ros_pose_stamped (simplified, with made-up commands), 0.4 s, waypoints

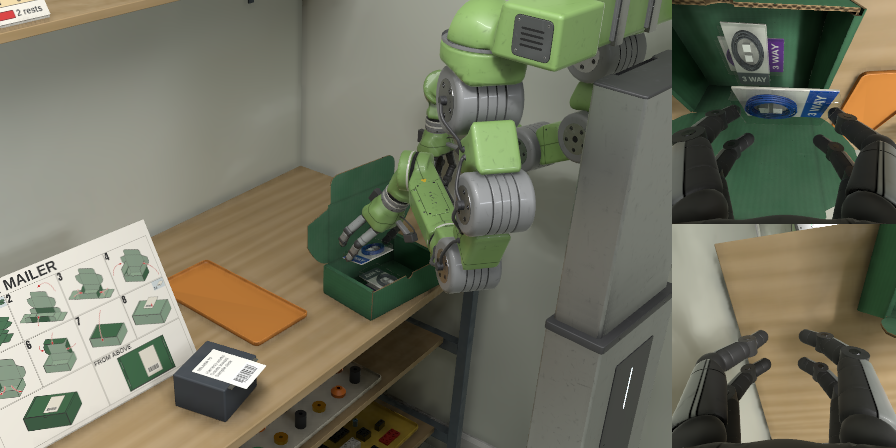R 520 -289 137, 0 0 -100, 0 100 0, 34, tips 19 -25 147, 18 25 147, -18 24 146, -18 -24 146. L 447 42 135, 52 -1 -85, 3 100 1, 96, tips 18 56 146, 18 -56 146, -18 -44 146, -18 45 146. Base. Camera -682 1325 1091, 61 -64 -47, -72 -70 3
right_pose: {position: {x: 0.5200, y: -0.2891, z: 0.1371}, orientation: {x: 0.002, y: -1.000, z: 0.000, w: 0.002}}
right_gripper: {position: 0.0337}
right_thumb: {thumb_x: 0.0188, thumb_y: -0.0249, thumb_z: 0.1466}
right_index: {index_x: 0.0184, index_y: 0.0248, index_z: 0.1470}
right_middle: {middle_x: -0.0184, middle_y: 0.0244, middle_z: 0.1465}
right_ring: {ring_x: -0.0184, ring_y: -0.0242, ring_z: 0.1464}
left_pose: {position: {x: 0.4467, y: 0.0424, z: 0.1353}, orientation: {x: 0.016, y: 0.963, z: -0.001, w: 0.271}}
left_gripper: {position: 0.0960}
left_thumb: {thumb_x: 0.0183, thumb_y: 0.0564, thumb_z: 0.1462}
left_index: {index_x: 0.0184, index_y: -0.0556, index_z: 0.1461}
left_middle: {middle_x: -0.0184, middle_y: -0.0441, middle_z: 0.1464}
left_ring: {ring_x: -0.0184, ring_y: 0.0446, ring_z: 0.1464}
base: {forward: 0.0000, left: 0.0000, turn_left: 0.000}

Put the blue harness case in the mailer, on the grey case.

right_pose: {position: {x: 0.5207, y: -0.2895, z: 0.1366}, orientation: {x: 0.002, y: -1.000, z: -0.001, w: 0.002}}
right_gripper: {position: 0.0340}
right_index: {index_x: 0.0184, index_y: 0.0245, index_z: 0.1469}
right_middle: {middle_x: -0.0184, middle_y: 0.0245, middle_z: 0.1464}
left_pose: {position: {x: 0.4428, y: -0.0121, z: 0.1314}, orientation: {x: 0.017, y: 0.940, z: -0.005, w: 0.342}}
left_gripper: {position: 0.0811}
left_thumb: {thumb_x: 0.0183, thumb_y: 0.0510, thumb_z: 0.1468}
left_index: {index_x: 0.0184, index_y: -0.0475, index_z: 0.1469}
left_middle: {middle_x: -0.0184, middle_y: -0.0439, middle_z: 0.1464}
left_ring: {ring_x: -0.0184, ring_y: 0.0449, ring_z: 0.1464}
